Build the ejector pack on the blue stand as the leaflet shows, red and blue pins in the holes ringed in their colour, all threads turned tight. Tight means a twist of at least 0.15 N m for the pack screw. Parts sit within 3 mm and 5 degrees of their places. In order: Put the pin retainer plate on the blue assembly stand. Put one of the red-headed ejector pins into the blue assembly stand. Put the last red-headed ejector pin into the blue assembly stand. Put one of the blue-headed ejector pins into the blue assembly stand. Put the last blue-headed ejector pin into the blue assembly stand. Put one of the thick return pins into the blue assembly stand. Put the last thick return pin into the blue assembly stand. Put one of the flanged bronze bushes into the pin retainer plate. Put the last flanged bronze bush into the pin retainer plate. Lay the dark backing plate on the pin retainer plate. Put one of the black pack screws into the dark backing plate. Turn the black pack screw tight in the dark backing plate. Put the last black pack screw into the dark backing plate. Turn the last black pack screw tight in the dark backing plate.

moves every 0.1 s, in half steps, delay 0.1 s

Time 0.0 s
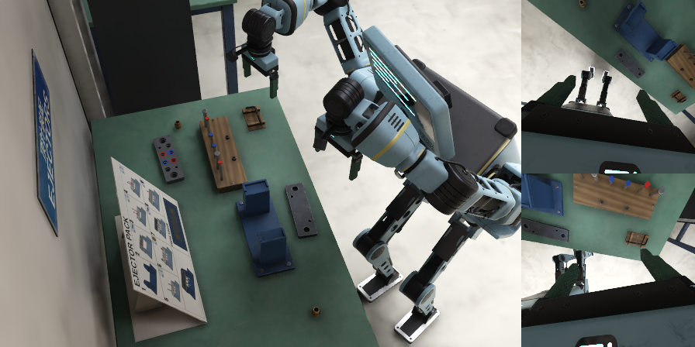C550 R501809586500600500437500578110e553770641 L548790494499600500437499577110e607772460

hold
R500494500e493506506 L502494501
R502480501e481506514 L502480501e503480503
R501464503e476498516 L501462503e506462507
R502452501499500502500e478484510 L501450503499500502500e506454511
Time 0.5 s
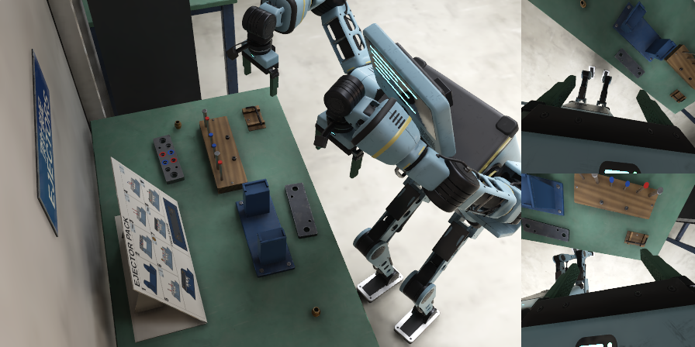C550 R502806586500600500437500578110e551771643 L548786494499600500437499577110e607770460

R500446500e482476505 L500446500e506452516
R500450500e486472503 L501452498e504456515
R498458499e488472502 L500458500e504460511
R498466499e488474501 L498466499e501464507
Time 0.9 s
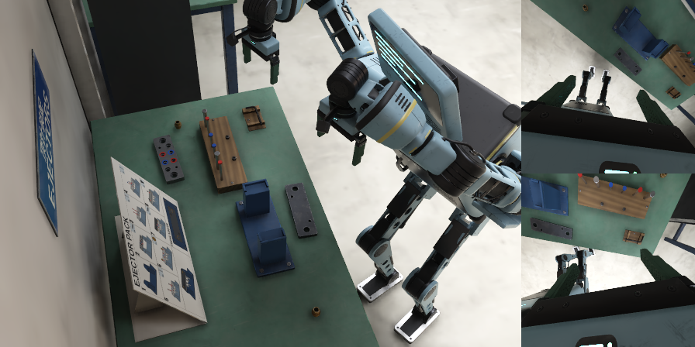C550 R502795587499600499437500578110e547767644 L548775494499600500437499577110e609760463

R498478499501500498500e487478505 L496478498501500498500e501468498
R498494499e488492503 L496494498
hold
hold
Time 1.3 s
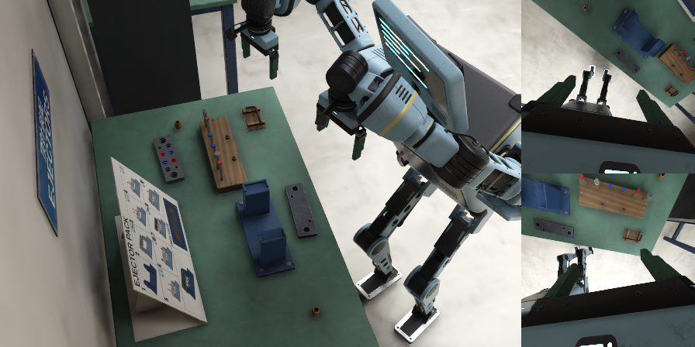C550 R501792586500600500437500578110e545762645 L548772494500600501437499577110e609753464

L502496501
hold
B503499500
B513496499
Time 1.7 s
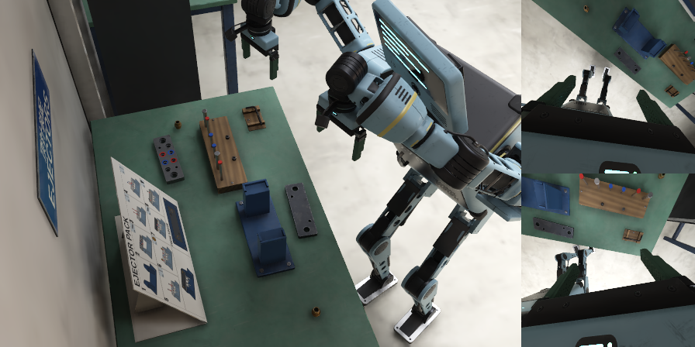C550 R501791587499600500437500578110e544763645 L548772494499600501437499577110e609754464

B528491497
B540486496
B544484496
B539486496
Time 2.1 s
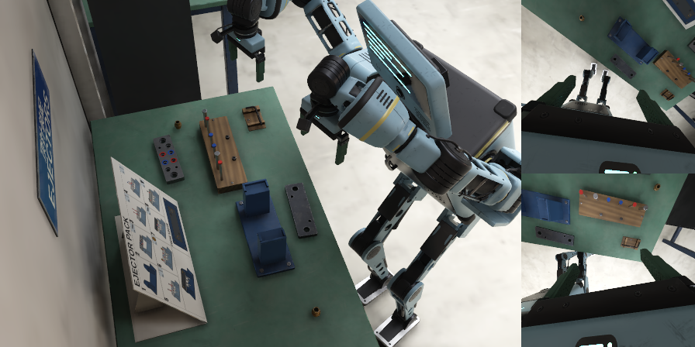C550 R489791583499600500438500578110e535763642 L535772490499600501437499578110e598754460

B526491497
R512494503 B510497499
hold
hold
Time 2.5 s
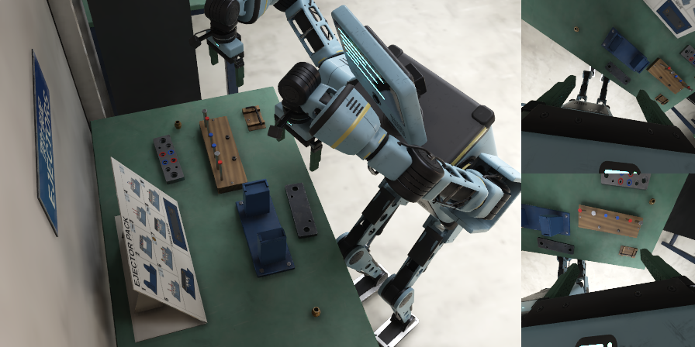C550 R479792580500600500438500579110e523763638 L524772487500600501438499578110e585754456

hold
hold
hold
hold
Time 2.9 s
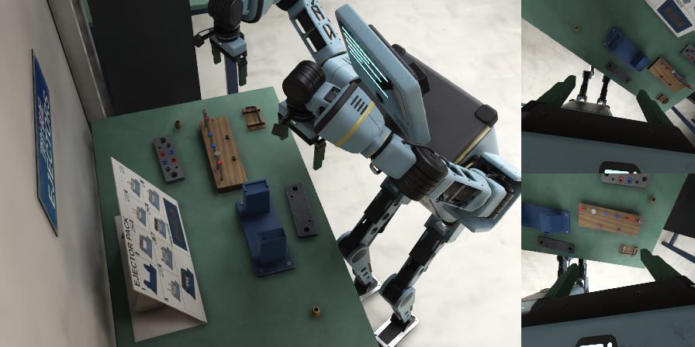C550 R480792581500600500438500578110e524763638 L525772487499600501438499578110e586754456

hold
hold
hold
L517510481
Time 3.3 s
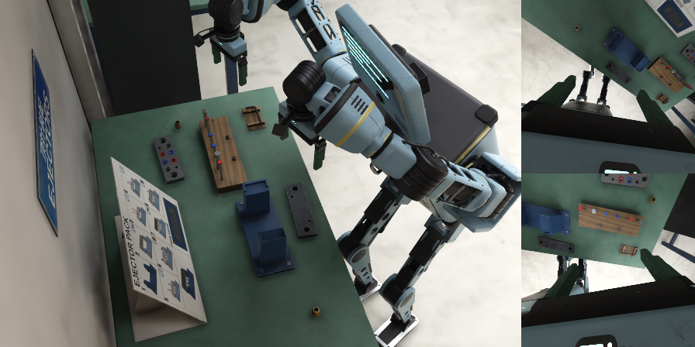C550 R480791581500600500438500578110e524763638 L525772487499600501438499578110e586754456

L539522460500498500500
L556530439500496500500
L564534431500494500500
L566536430e561518411
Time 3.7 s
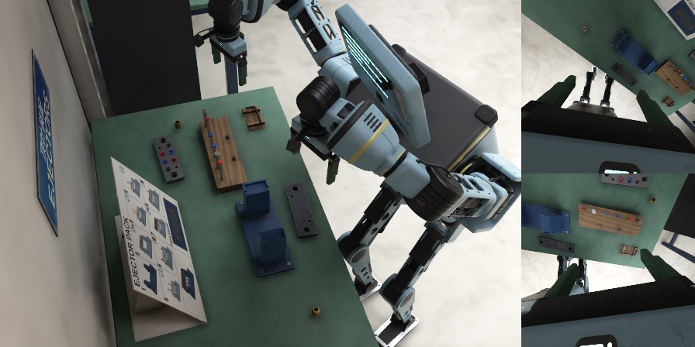C550 R480791581500600500438500578110e524763638 L534777478499600500436499577110e591755444

L566536430501496498500e567520418
L569536429501496498500
L566536430501494498500
L567536428
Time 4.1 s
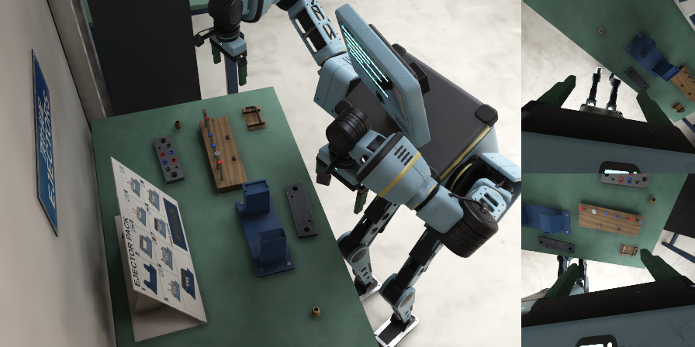C550 R480791581500600500438500578110e524763638 L549785463499600500434499575110e606760425

L566536430501496498500e575532445
L567536428501496498500
L566534430501496498500
L566536430500496500500
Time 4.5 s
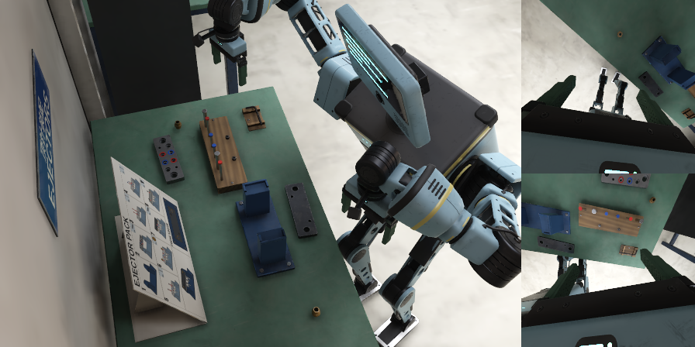C550 R480791581500600500438500578110e524763638 L563793447499600501431499573110e622768412

L566536430498494499500e583540468
L567536428e584540475
L569536429501496498500e585544479
L567538428501496498500e582548485
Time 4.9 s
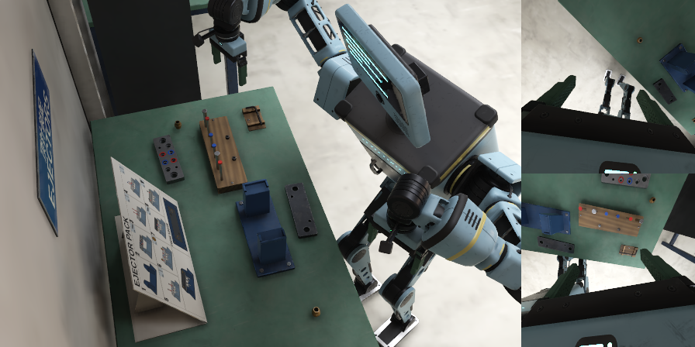C550 R480791581500600500438500578110e524763638 L578801432499600500429500570110e640777405

L564536429500496500500e581544493
L566536430498496499500
L562534435498496499500
L550528447500496500500
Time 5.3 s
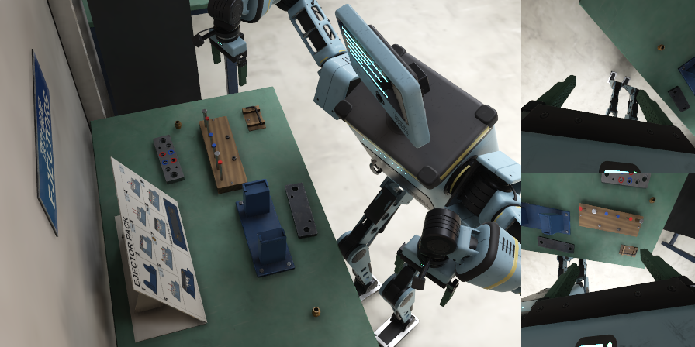C550 R480791581500600500438500578110e524763638 L593809416500600500427500568110e658788403

L536520461
L519510480
L507502494499498497500
hold
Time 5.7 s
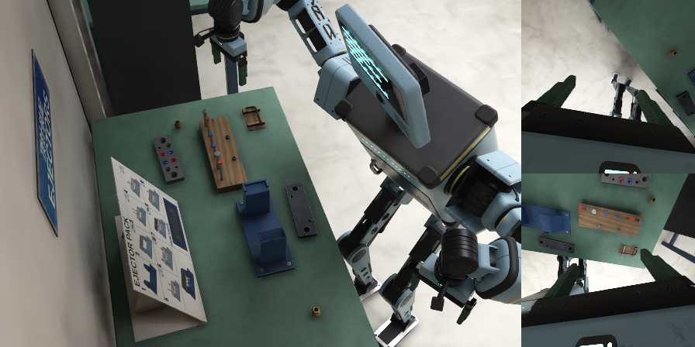C550 R480791581499600500438500578110e524763638 L599813409500600500425500567110e668793404

L497500501500500500500
hold
L500500500
R499500502
R495502507498502499500
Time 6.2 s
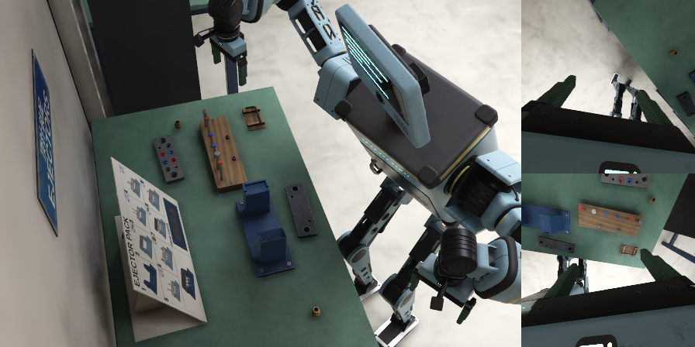C550 R480791581499600500438500578110e524763638 L599813410500600500425500566110e667793404

R493504512496504500500
R488508519496506500500e504514512
R485512526496506500500e505516515
R481514529494508500500e503524519
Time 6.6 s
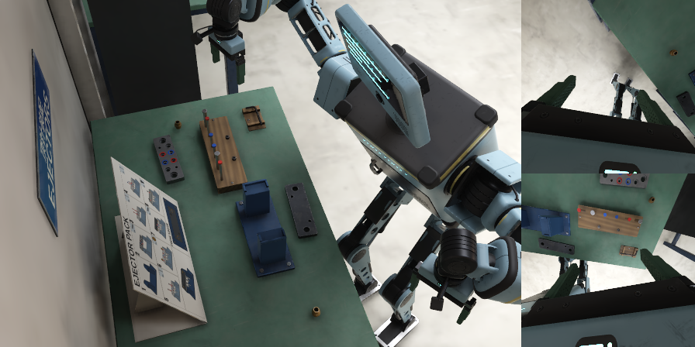C550 R478792583500600498440502580110e524765640 L599813409500600500425500566110e667793404

R479518535492510499500e501530522
R476524537490510498500e501534522
R473530539490510498500e501540524
R473538539490512498500e497546523
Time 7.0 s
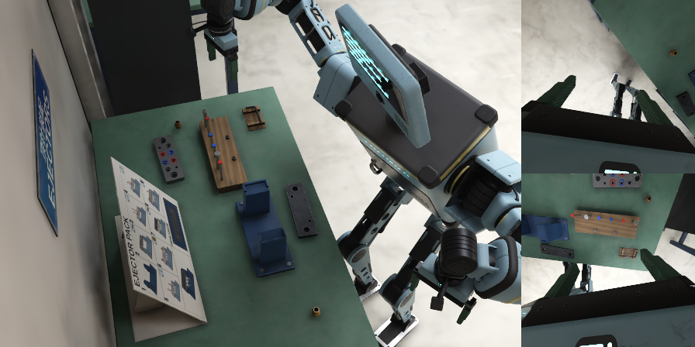C550 R474796590500600491446507584110e525771645 L599813409500600500425500566110e667793404

R472542536491510496500e494550519
R469548533489508495500e491552516
R469554528489508495500e489556515
R467558521492508494500e482554508
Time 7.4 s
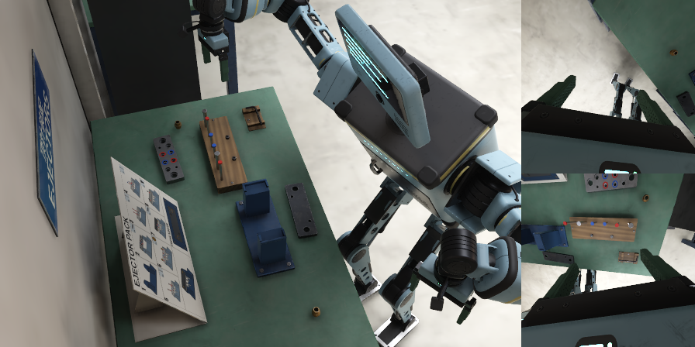C550 R467805598502598483452516586110e523782649 L599813410500600500425500566110e667794404

R467560512493504495500e478556501
R466564503493502495500e472554495
R468564493494500493500e471556492
R468562484496498494500e465552485
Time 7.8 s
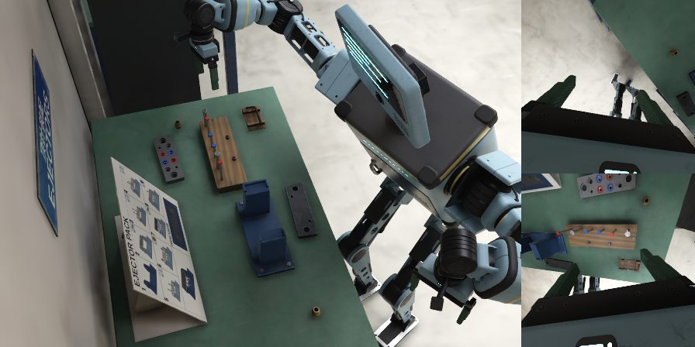C550 R460819601505597476456524587110e519794650 L599813409500600500425500566110e667794404

R466556477499496497500e464540478
R467554471503494497500e463534474
R469548465505492498500
R469540461504492500500
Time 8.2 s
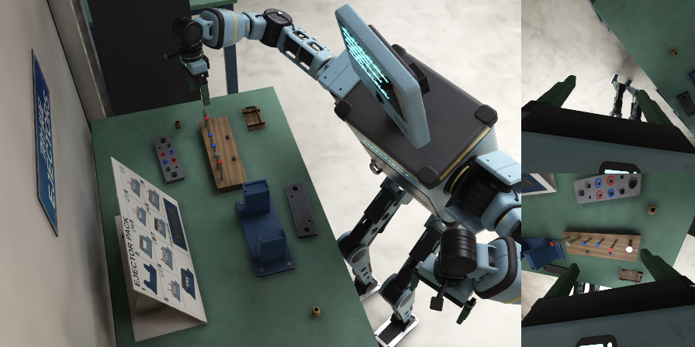C550 R453831596510596475455527585110e511804645 L599813410500600500425500566110e667794404

R469534459506492502500e463516465 Le499500502
R469526459507490503500e465504464 Le499500502
R471516462511490505500e465498464
R472512462512490507500e467498465
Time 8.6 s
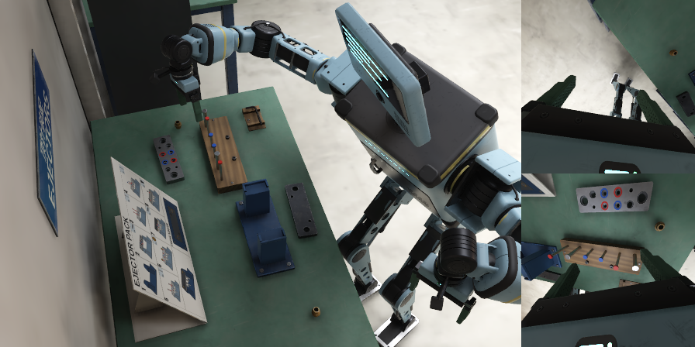C550 R446839588511597480449523583110e503808637 L599813409500600500425500566110e667793404

R475506466510492506500e473492467
R476500470510492506500e475488468
R476496475512492507500e477484471
R479496478512494507500e482484475
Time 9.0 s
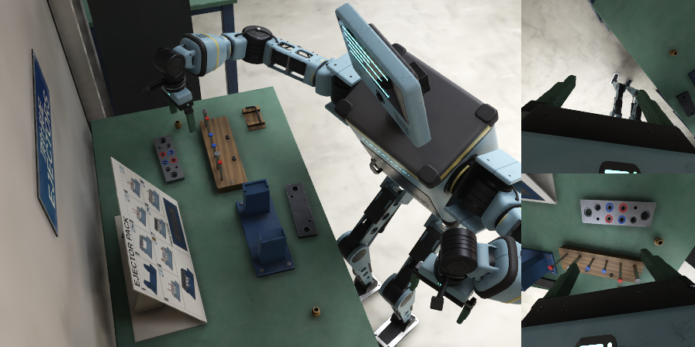C550 R441840580507599489443513581110e497806629 L599812410500600500425500566110e667793404

R481492483510496508500e484486480
R484490487508496508500e488488482
R489492491507496505500e489490485
R490494492505498504500e494488489 Le504498502
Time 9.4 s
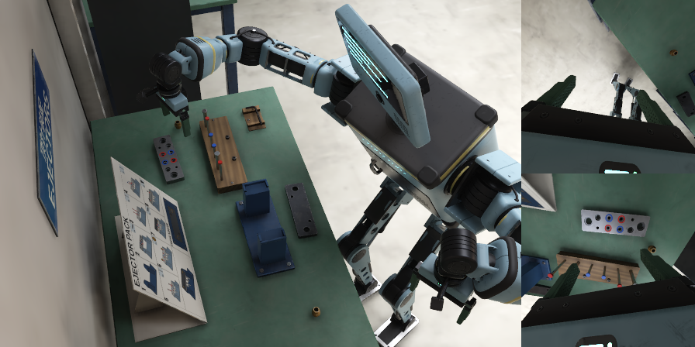C550 R436839576502600497439504579110e494803624 L599813409500600500425500566110e667793404

R493496495505498504500
hold
R500498500
hold
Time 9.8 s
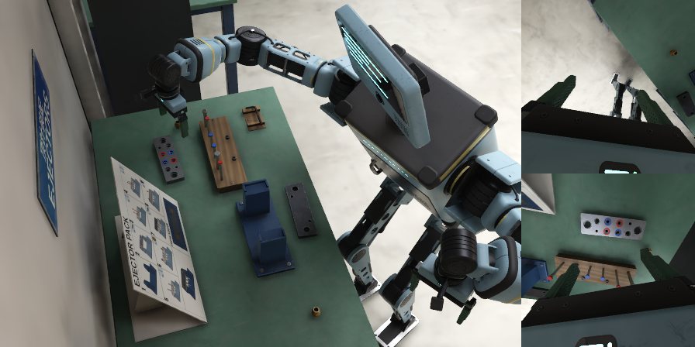C550 R435838575500600500438500578110e493801623 L599813409500600500425500566110e667793404

hold
R490520498500472500474
R477540497500442500500
R471550497501430498500
R473550497501428498500
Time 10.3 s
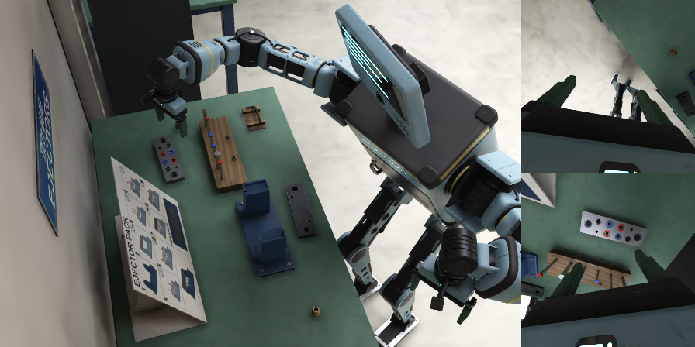C550 R433842575500600500423500563086e492803621 L599813410500600500425500566110e667793404

R475550498500426500500
R476548496497428501500e491506485
R476550496498426499500
R479552498500428500500
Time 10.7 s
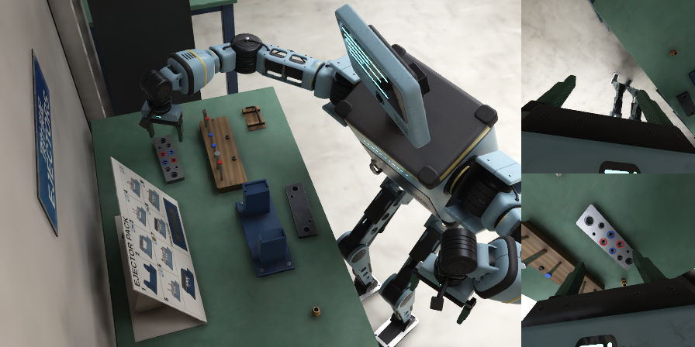C550 R427853574501600500401501515084e490805618 L599813410500600500425500566110e667793404

R487552499499440502500
R494544500499456502500
R497526501500476500500
hold
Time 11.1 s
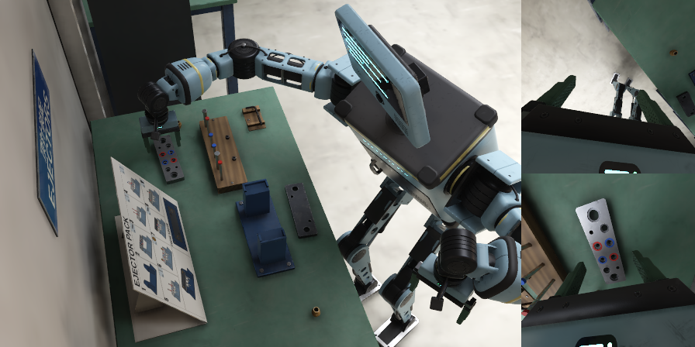C550 R424863574500600500405500470084e489808615 L599813410500600500425500566110e667793404

hold
R501500498
hold
R500500500
R501514503
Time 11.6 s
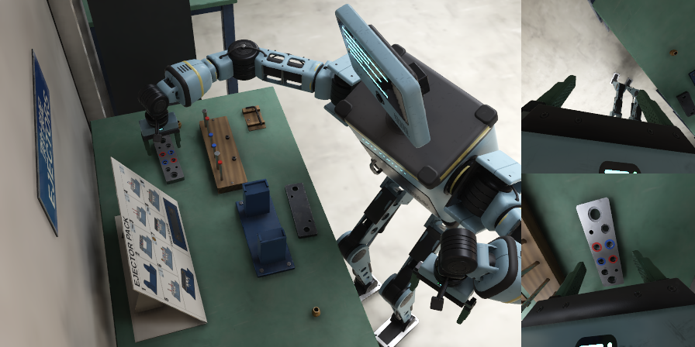C550 R424865574500600500406500467084e488809615 L599813410500600500425500566110e667793404

R507538505
R508552506500502500500
R507546505
R503536503
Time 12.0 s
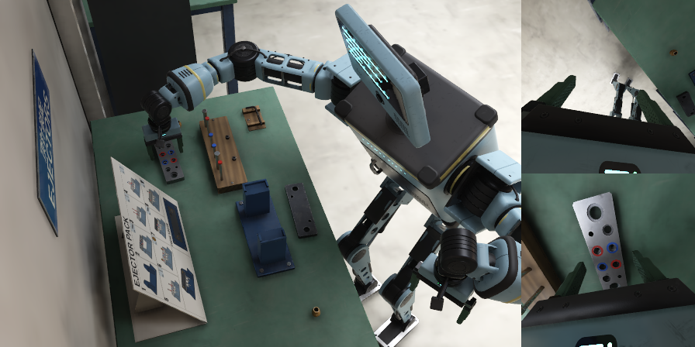C550 R425873575501600500405500468084e489811616 L599813410500600500425500566110e667793404

R502532501
R502524501
hold
hold
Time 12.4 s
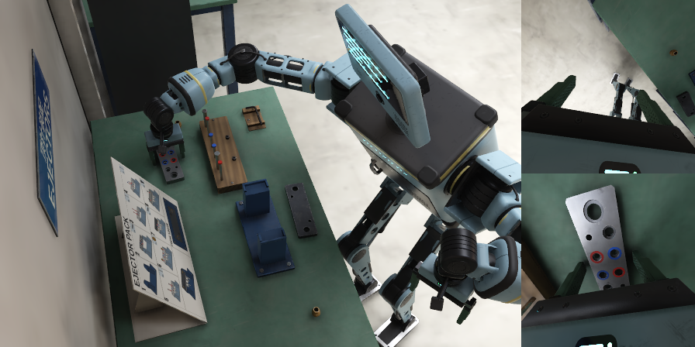C550 R425879575500600500405500468084e489813616 L599813409500600500425500566110e667793404

R500500500500500500460
R500500500500500500460
R500500500500500500460
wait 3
R500500500500500500460
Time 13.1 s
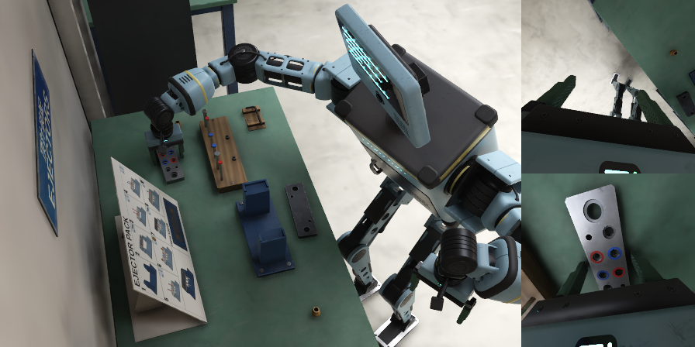C550 R425878575500600500405500468071e489813616 L599813410500600500425500566110e667793404

R500500500500500500460
R500500500500500500490
R500500500500500500490
R500500500500500500490
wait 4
R500494500
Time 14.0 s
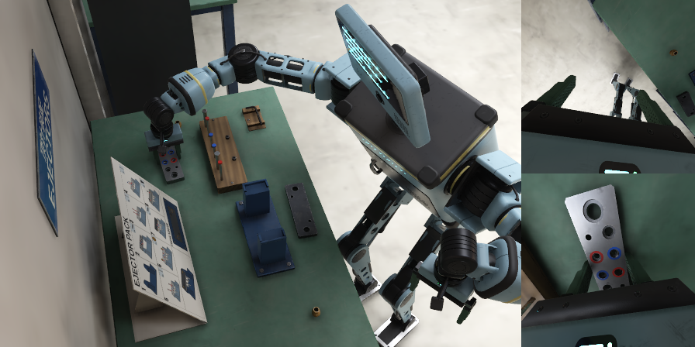C550 R425878575500600500405500468058e489813616 L599813410500600500425500566110e667793404

R500488500
R498476499
R498464499
R500450496e501478503
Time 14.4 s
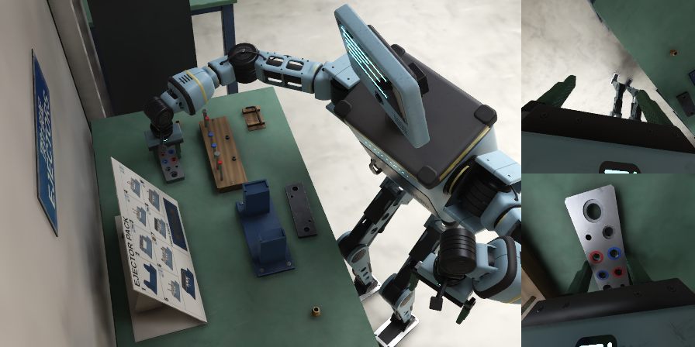C550 R425878575501600500405501468058e489813616 L599813410500600500425500566110e667793404

R503436497
R511424485
R523424471500502500500
R539434447
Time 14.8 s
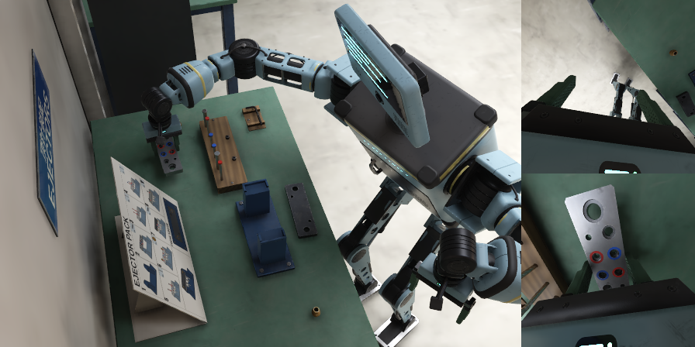C550 R426866574500600500405500468058e490809617 L599813410500600500425500566110e667793404

R555446432500502500500
R564456420
R564460419500502500500e494486484
R563462418e490484476
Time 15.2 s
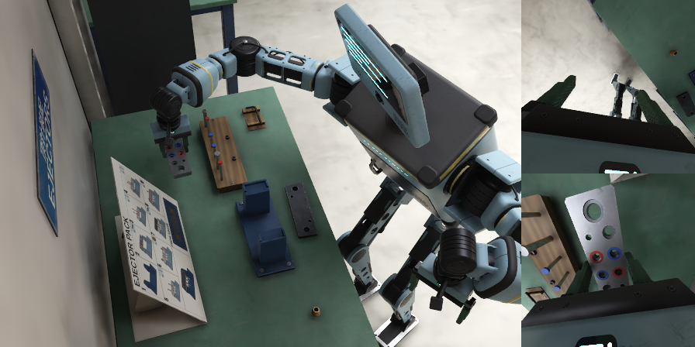C550 R436856561500600500405500470058e489806616 L599813410500600500425500566110e667793404

R563462418e490486472
R565464417498502499500e489486469
R564464419e488484462
R564464420500502500500e485486453
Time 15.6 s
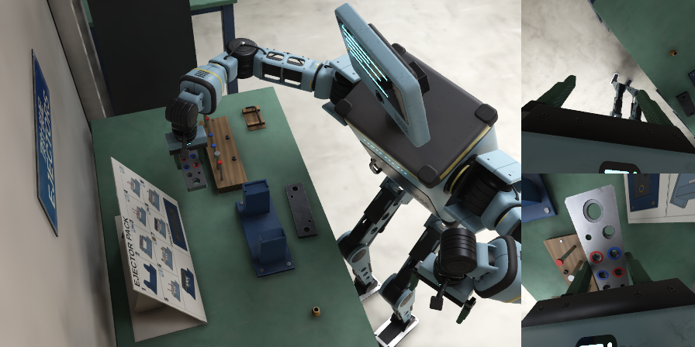C550 R450849543500600500404500471058e487803610 L599812409500600500425500566110e668793404

R564460419e486480451
R564464419500502500500e488480445
R563464422e489482439
R557464426e491482440
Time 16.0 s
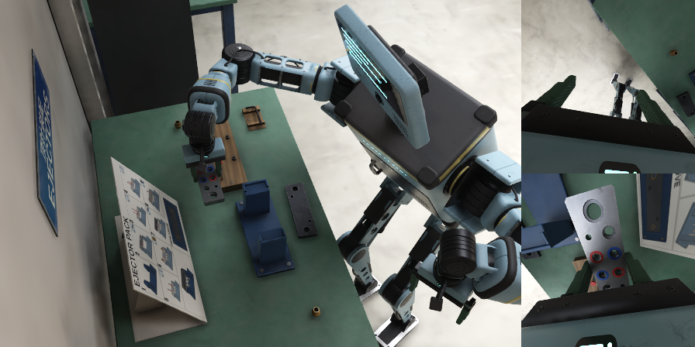C550 R464843526500600500404500473058e484800599 L599813409500600500425500566110e667793404

R553470435498502499500e495484446
R541472448e497488455
R530478465e499486465
R514486482e501488483
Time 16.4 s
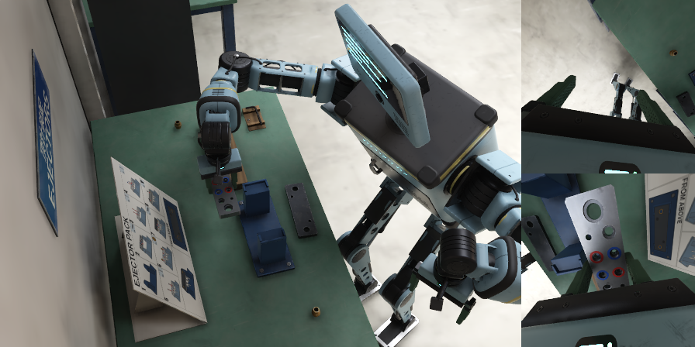C550 R475838512500600500403500474058e483797587 L599813409500600500425500566110e667793404

hold
hold
hold
R532496490
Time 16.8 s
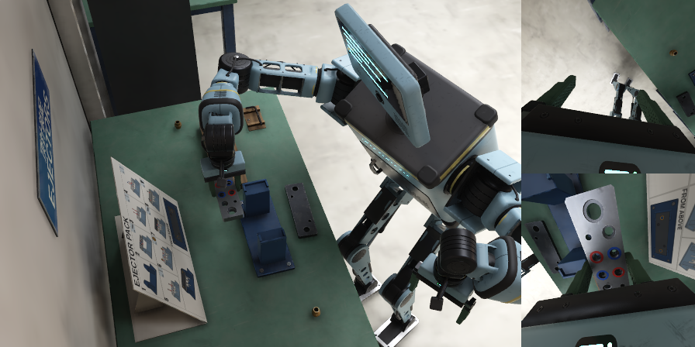C550 R476837510500600500403500474058e483796585 L599813409500600500425500566110e667793404

R563502479
R581506473502500501500
R581506473
R578506474
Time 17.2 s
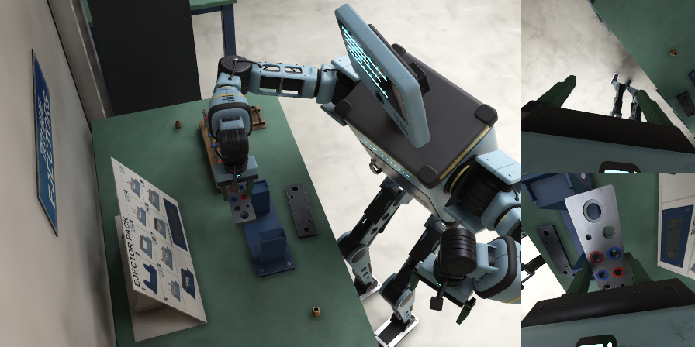C550 R487839506500600500403500475058e482797582 L599813409500600500425500566110e668793404

R570508477e501496468
R550514484e502500475
R525518491e500502489
R508516497500502500500
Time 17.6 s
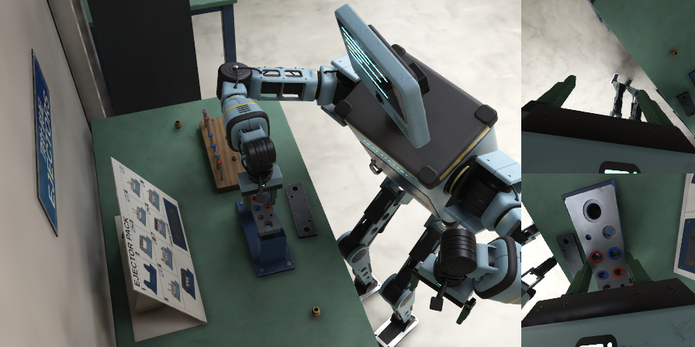C550 R502843501500600501403500475058e483797575 L599813409500600500425500566110e667793404

R502512501
R502508501
R502506501
R500502500
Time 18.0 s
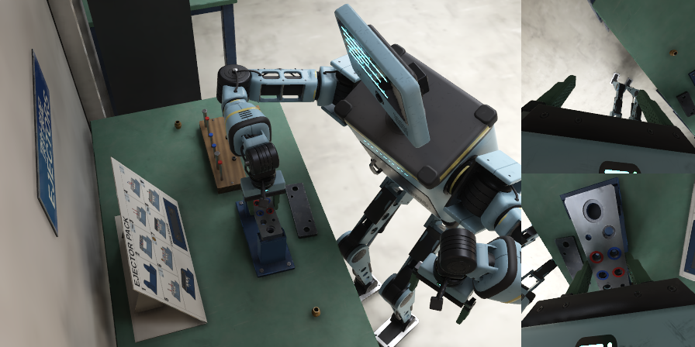C550 R503847501500600500403500475058e482799575 L599813410500600500425500566110e667793404

hold
hold
hold
R501504498498500499513
hold
